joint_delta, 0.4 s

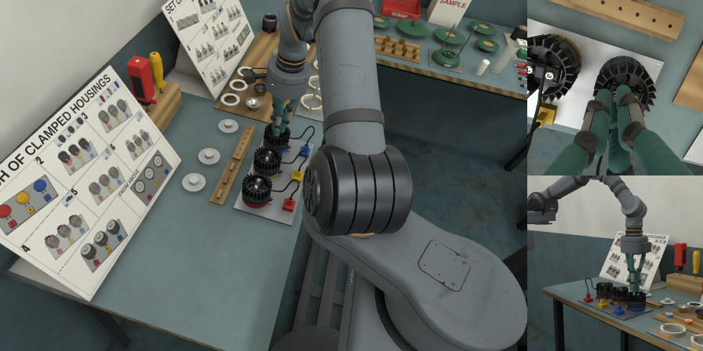R joints 24 45 54 86 -12 45 39, 361 -463 885, 0 0 -100, 87 -50 0, 8. Torso joints 823. Base. Camera 272 210 1521, 10 -62 -78, -96 -28 10

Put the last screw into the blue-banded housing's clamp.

R501499493502498507498498 B500500500
